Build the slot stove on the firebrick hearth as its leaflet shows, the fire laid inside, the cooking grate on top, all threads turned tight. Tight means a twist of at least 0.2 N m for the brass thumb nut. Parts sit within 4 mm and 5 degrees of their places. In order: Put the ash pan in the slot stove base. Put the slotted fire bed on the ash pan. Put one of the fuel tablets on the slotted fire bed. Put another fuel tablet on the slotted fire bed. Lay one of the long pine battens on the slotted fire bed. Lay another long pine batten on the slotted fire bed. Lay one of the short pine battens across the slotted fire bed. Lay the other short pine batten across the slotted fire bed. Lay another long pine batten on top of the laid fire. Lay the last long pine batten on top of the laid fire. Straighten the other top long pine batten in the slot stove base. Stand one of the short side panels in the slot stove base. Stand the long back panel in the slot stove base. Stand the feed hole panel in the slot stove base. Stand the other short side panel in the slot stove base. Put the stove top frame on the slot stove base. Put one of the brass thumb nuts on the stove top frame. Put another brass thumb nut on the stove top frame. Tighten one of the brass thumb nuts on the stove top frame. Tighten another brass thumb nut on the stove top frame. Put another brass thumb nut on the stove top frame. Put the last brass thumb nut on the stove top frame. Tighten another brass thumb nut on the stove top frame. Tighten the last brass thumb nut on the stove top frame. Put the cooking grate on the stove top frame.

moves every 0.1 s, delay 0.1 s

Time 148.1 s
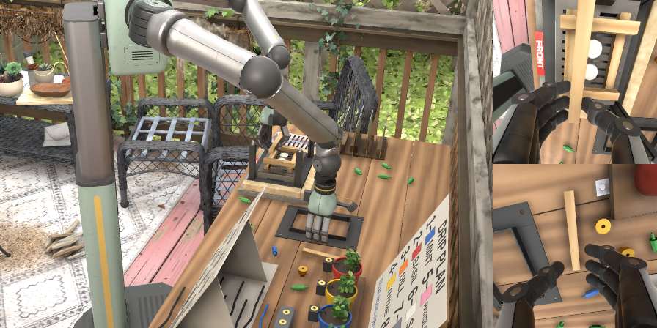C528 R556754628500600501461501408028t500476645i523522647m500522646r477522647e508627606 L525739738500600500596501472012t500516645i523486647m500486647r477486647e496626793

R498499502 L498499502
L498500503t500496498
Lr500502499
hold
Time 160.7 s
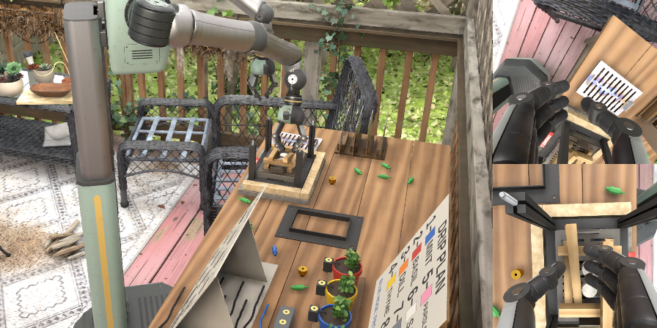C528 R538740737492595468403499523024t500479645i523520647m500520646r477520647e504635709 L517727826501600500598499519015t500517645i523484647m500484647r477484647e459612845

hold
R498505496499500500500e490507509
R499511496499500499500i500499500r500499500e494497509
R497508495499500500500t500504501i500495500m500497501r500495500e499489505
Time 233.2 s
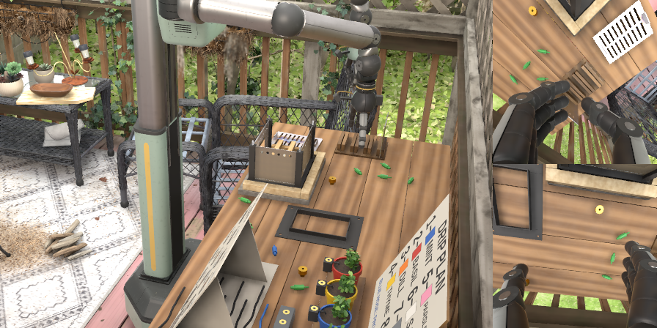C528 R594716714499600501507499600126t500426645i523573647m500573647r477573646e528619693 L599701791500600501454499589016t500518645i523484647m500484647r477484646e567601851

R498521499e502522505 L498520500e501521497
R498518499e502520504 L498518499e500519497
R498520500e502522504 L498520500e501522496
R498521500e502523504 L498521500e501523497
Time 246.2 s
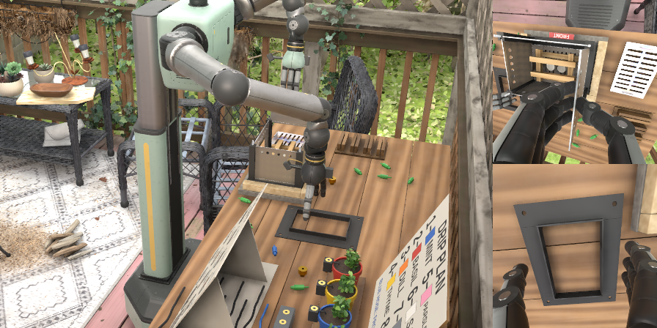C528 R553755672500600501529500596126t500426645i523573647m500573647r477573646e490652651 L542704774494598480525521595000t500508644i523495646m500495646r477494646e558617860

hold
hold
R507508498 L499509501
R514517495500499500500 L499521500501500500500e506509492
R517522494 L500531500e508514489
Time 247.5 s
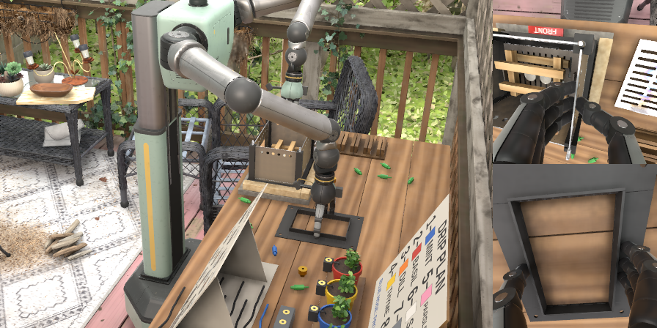C528 R562770669501600500528500596118t500431645i523567646m500567647r477566646e499660657 L541732775494598481525520595000t500508644i523495646m500495646r477494646e565633853

Rt500497500i500495500m500495500r500499500 L500502500t500501500i500499500m500499500r500499500
Rt500505502i500497501m500496501r500496501
R498502500t500520504i500490502m500489502r500489502 Lt500501500i500499500m500499500r500499500
Rt500536504i500484503m500483503r500482503
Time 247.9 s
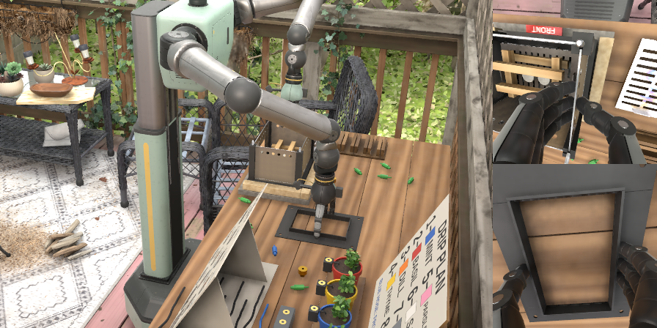C528 R562770669501600501527499596115t500430645i523562646m500562646r477562646e499660657 L541734774494598481525520595000t500510644i523494647m500493647r477492646e565634853

Rt500540502i500480502m500480502r500479502 Lt500503500i500497500m500497500r500497500
Rt500540501i500478502m500478502r500477502 Lt500506500i500493500m500493500r500494500
Rr500477501 Lt500507500
Lt500504501
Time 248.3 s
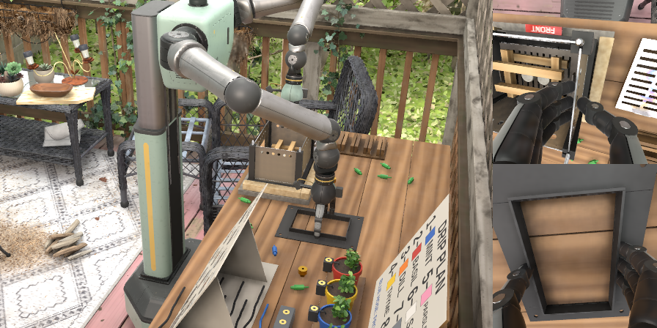C528 R562770669501600501527499596110t500434646i523562646m500562647r477561647e499660657 L541734774494598481525520595005t500513644i523491647m500491647r477490646e566634853

Lt500501501m500498500
R498494500
R498482500 Lt500499500
R500465501
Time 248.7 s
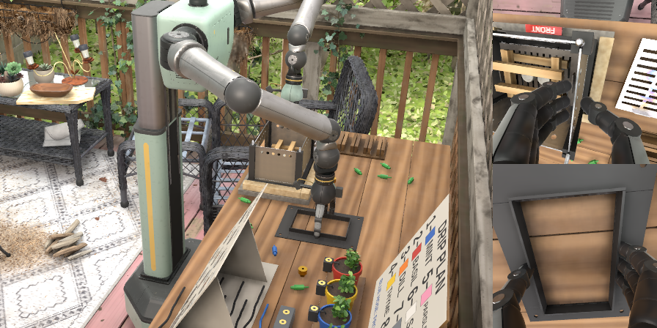C528 R561769669500600501527499596110t500434645i523561647m500561647r477561647e498659656 L542734774494598481525520595013t500516645i523486647m500486647r477486646e565634853

R500449502
R499442502 L497487502
R499440502e496468499 L498472502
R499441502e499460503 L507460502500498500500e492476510
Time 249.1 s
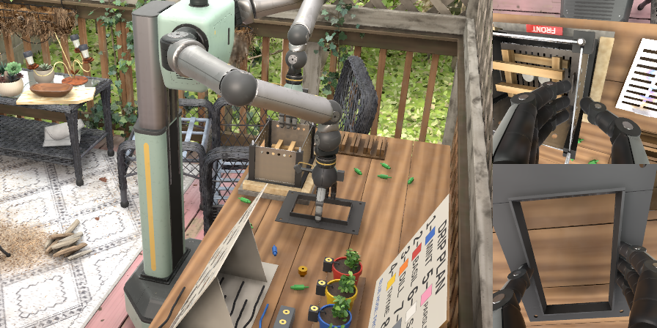C528 R562753669500600500528499596110t500434645i523561647m500561647r477561647e495651654 L541732774494598481525520595012t500516645i523486647m500486647r477486646e565633853

R499442502e499458505 L517457503502494501500e491472509
R497444508500495500500e498461506 L531470503504489501500e494481503
R492448516500489500500e496464507 L544491503505485501500e499496495
R489459522499486500500e496471506 L552506503506483501500e503504489
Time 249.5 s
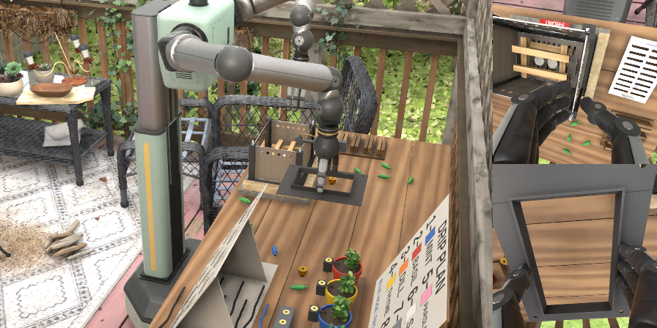C528 R561729670501600501525499597110t500434645i523561647m500561647r477561647e492634655 L549717775495598483516517597012t500516645i523486647m500486647r477486646e562623857

R488471526499483500500e497477506 L554512503506482500500e505506484
R487483528500481501500e500480508 L553514504506482499500
R487487529500481501500e501484507 L552513504506482499500
R486491529500481500500e501490505 L550512504506482499500
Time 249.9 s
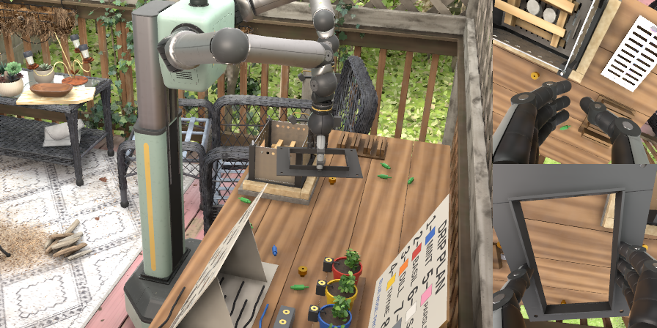C528 R556717680500600500500500600110t500434645i523561647m500561647r477561647e489623656 L572721776497600491490508599012t500516645i523486647m500486647r477486646e563625851

R486493529500482500500e502493504 L545511503505484498500
R486494528500482500500e504495505 L534509503504488498500
R486493529500481500500e504494506 L524506502502492498500
R486494529500481500500e505494506 L512503502501495498500
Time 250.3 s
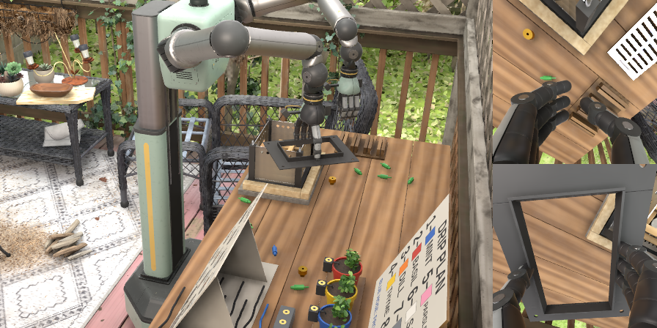C528 R550715693500600500469500595110t500434645i523561647m500561647r477561647e489619658 L593726777499600500466500594012t500516645i523486647m500486647r477486646e565629841

R486493529500481500500e506494507 L504500502
R486493529500482500500e507493508
R486494528500482500500e508493509
R487494528500481500500e508493509
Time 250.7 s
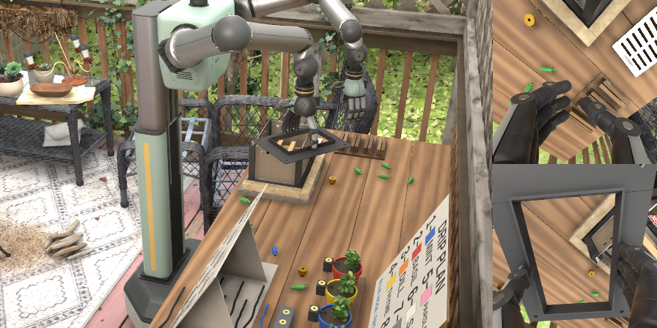C528 R545713704501600500446500584110t500434645i523561647m500561647r477561647e491617660 L596727777500600500463500593012t500516645i523486647m500486647r477486646e565629840

R487494529500481500500e509494510
R487494528500482500500e509494511
R486494528500482500500e509493511
R486494528500482501500e510493512
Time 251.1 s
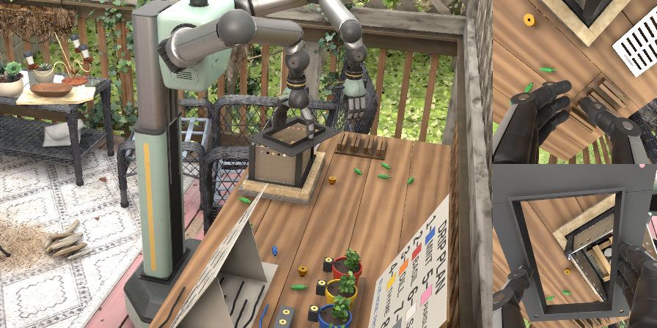C528 R539712717501600500423501563110t500434645i523561647m500561647r477561647e495613665 L596727777500600500463500593012t500516645i523486647m500486647r477486646e565629840

R487494527500483501500e510493512
R488495524500485500500e509494511
R490495521500486500500e508494510
R491495517501488500500e506496509
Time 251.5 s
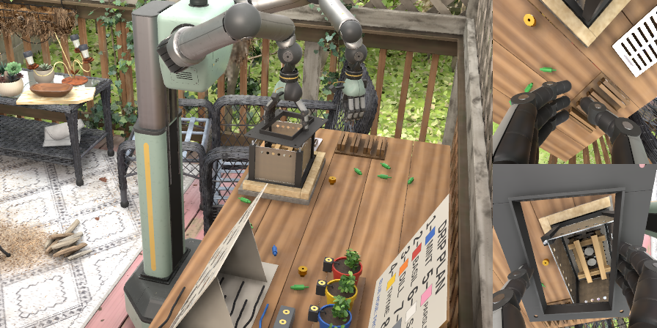C528 R535711727500600500411500545110t500434645i523561647m500561647r477561647e498611669 L596727777500600500463500593012t500516645i523486647m500486647r477486646e565629840

R492495515501490500500e505496508
R493496511500493500500e505497507
R495496509500495500500t500538500e504498506
R497496506500497500500e502499504
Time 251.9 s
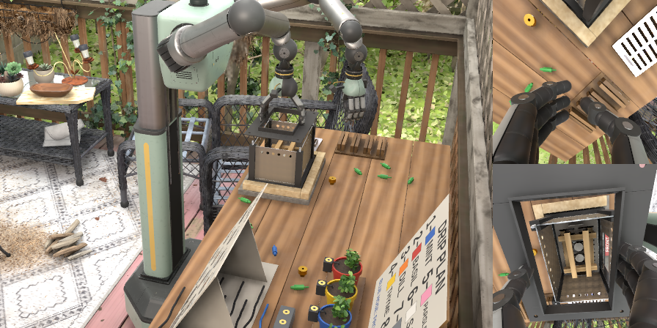C528 R531710733500600500405500530110t500434645i523561647m500561647r477561647e500609672 L596727777500600500463500593012t500516645i523486647m500486647r477486646e565629840

Re501500502
hold
hold
hold
hold
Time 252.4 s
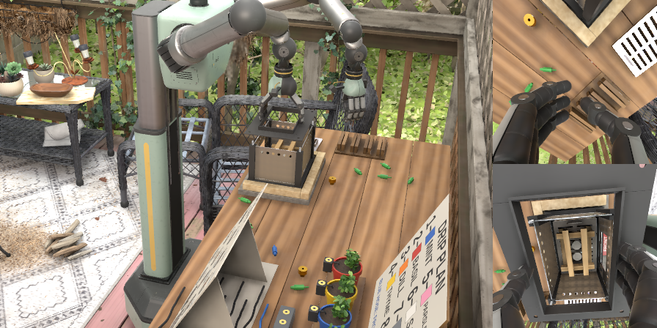C528 R531710734500600500404500528110t500434645i523561647m500561647r477561647e501609673 L596727777500600500463500593012t500516645i523486647m500486647r477486646e565629840

R501503510
R503510519
R504513525
R505513526
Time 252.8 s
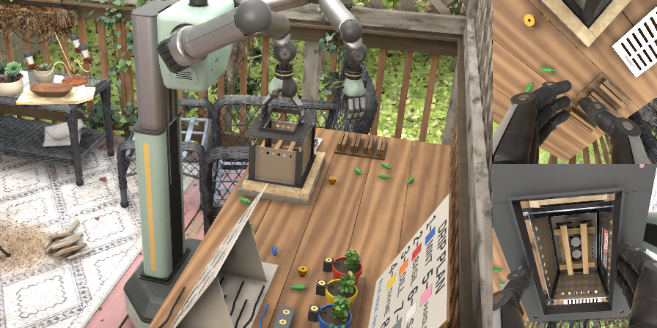C528 R532715741500600500404500528110t500434645i523561647m500561647r477561647e507611679 L596727777500600500463500593012t500516645i523486647m500486647r477486646e565629840

R503514522e520507520
R501513515e515508516
R500511508e510508508
R499510502e506508503 L498499500
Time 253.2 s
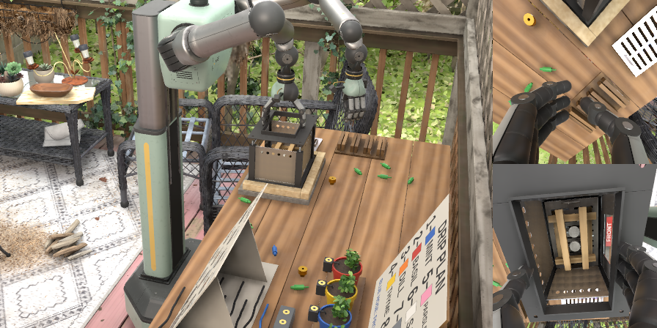C528 R534722748500600500404500528110t500434645i523561647m500561647r477561647e515615686 L596727777500600500463500593012t500516645i523486647m500486647r477486646e565629840

R499508499e503506500
R498506500e503506500
R499503501e502504500
Re500501500
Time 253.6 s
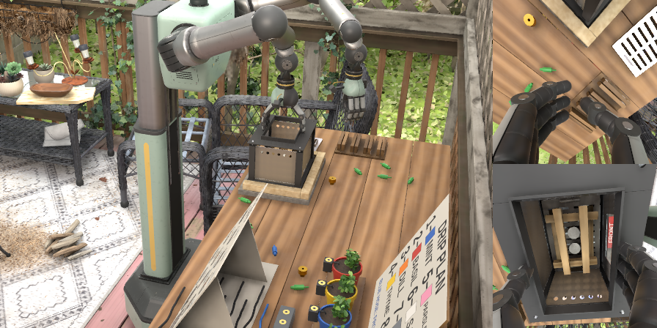C528 R534725748500600500404500528110t500434645i523561647m500561647r477561646e516617686 L596727777500600500463500593012t500516645i523486647m500486647r477486646e565629840

hold
hold
R498501500
R498507500500499500500t500528503i500484502m500483502r500483502
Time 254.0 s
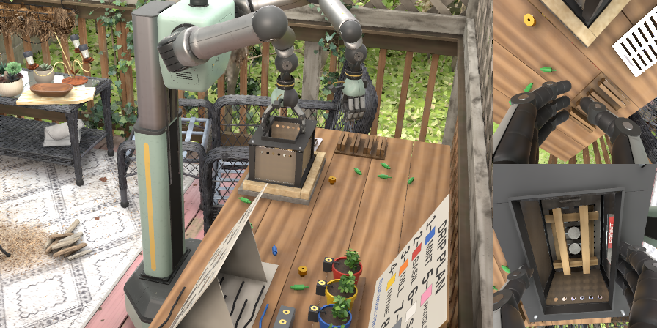C528 R534726748500600500404500528110t500434645i523561647m500561647r477561646e516618686 L596727777500600500463500593012t500516645i523486647m500486647r477486646e565629840

R498506501t500509502i500495501m500494501r500494501
R499502501t500499500i500501500m500500501r500501500
R499501501500500499500m500501500
Ri500501500m500501500r500501500
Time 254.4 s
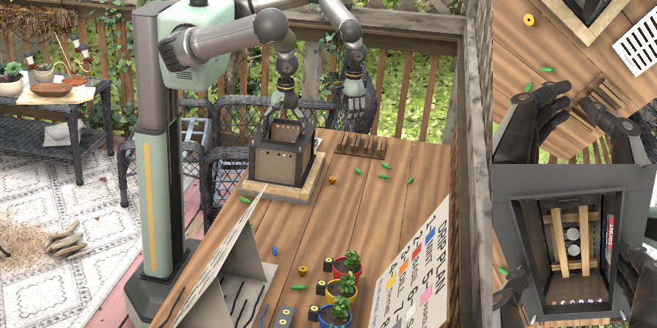C528 R534728748499600501404499527114t500431645i523563646m500563647r477563646e517619686 L596727777501600500463500593012t500516645i523486647m500486647r477486646e565629840

Rt500500501m500501500r500501500
Rt500498500i500503500m500503500r500503500
Rt500495500i500507500m500507500r500507500
R498501500t500492499i500510500m500510500r500508500 Lt500502501i500496501m500498501r500497502
Ri500510500m500510500r500507501 Lt500515505i500482505m500485504r500482504
Rt500495500i500507500m500507500 Lt500534506i500443501m500463505r500446502
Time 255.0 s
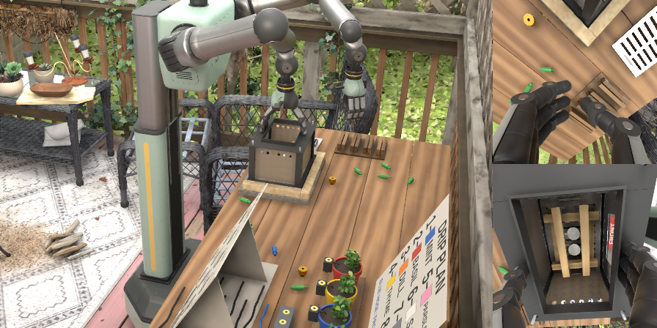C528 R534728748499600501404499527126t500425644i523572646m500572646r477571646e517619686 L596727777500600500463500593014t500517645i523484647m500485647r477484647e565629840

Rt500498500m500504500 Lt500551501i500423486m500449500r500424487
Rt500501501m500501500 Lt500548496i500433479m500454496r500432480
Rt500503501i500499500m500499500 Lt500534494r500465485
Rt500504501i500498501m500499500 Lt500519494i500483488r500486491
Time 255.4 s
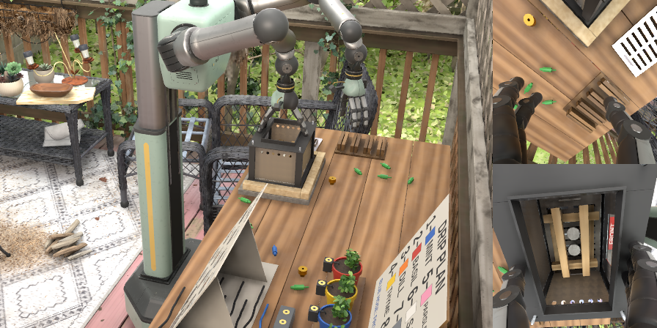C528 R534728748499600501404499527126t500422644i523577646m500578646r477574647e517619686 L596727777500600500463500593112t500564649i523409638m500434649r477410638e565629840

Ri500497500m500498500r500500499 Lt500509497i500492494r500491493
Rm500497500 Lt500503498
Rt500502500i500497500r500500499
Ri500497501m500497501
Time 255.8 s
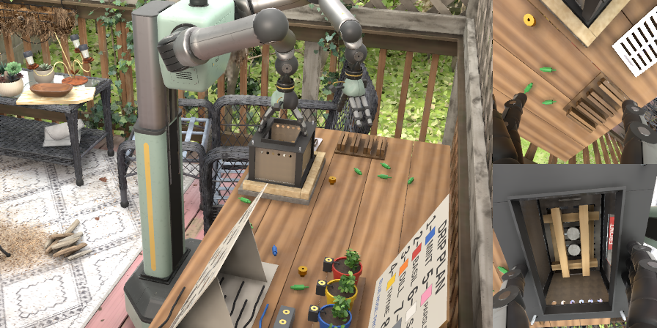C528 R534728748499600501404499527126t500425645i523575646m500576646r477573646e517619686 L596727777500600500463500593126t500575645i523397629m500427647r477399631e565629840

Rr500499500 Lt500501500
hold
Rt500501501m500498501 L496503495t500496500m500502499
L492510484499499500500t500492500m500506499
R499494499500501500500i500498501m500498501r500500501 L488517473499498499500t500489500m500509500
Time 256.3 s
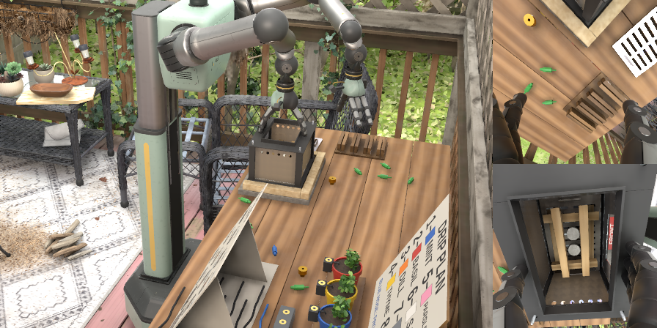C528 R534728748499600501404499527126t500426645i523574647m500574647r477573646e517619686 L595727777500600500463500593126t500575645i523397629m500427647r477397629e565629840

R500480496500503500500 L485522466498497499500t500489500m500510500
R502474487500510499500t500500501i500499500m500499500e484484488 L482525461498496499500t500491500m500510500
R506480473500522499500t500499499i500501499e479490477 L481526460498496499500t500492500m500511500
R509490462500530499500m500501499e478499472 L481526460498497499500t500494500m500511500
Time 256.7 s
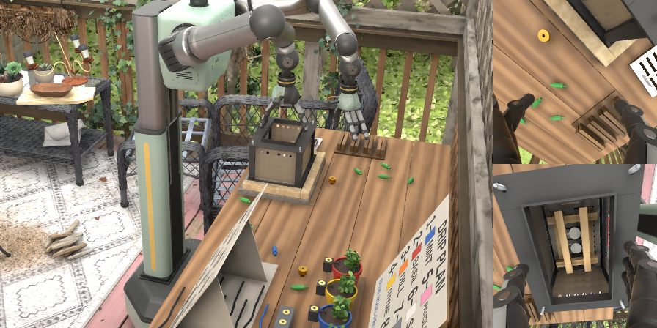C528 R535720744500600501407500538126t500426646i523572647m500572647r477573647e511614680 L589738760501600498458503591103t500561646i523397629m500440647r477397629e566639825

R511496457500533499500 L482527460497497499500t500495499m500512500
R511497458500533499500t500499500 L483525462497496498500t500494499m500512500
R511498459500533499500 L485522467t500493499m500512500
R511497460500534499500 L487517474498498499500t500492500m500511500e492515475
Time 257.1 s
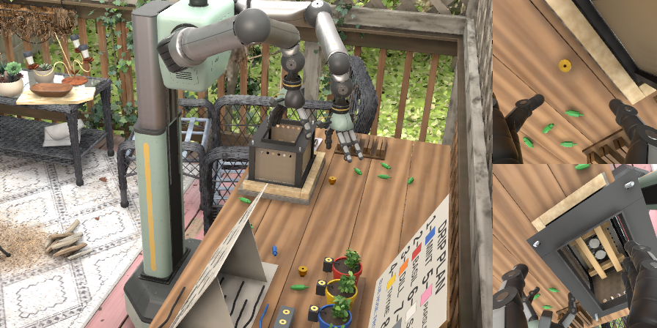C528 R539719728501600501432500573126t500426645i523573646m500573646r477573647e503616670 L582749745503600495454506589086t500556645i523397629m500452647r477397629e564646815

R510497460500534499500 L490512482498498499500t500492500m500511500e494509483
R511497460500533499500e482507483 L494508489t500491500m500512500
R511498460500533499500e485507485 L497503496t500491500m500511500
R511497460501533499500e485506486 Lt500491500m500505500
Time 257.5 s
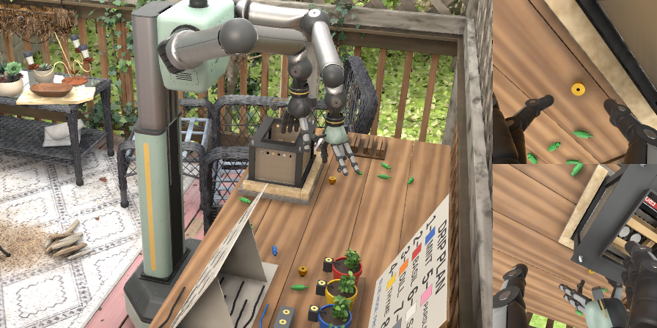C528 R544718710503600501475500597126t500425645i523573646m500573646r477573647e494620661 L578755736504600493452508587065t500548645i523397629m500465647r477397629e561650807

R510498461501532499500 Lt500491500m500504500
R511497459501533499500 Lt500490500
R511498459501534499500 Lt500489500
R511497460501534499500 Lt500497500m500506499
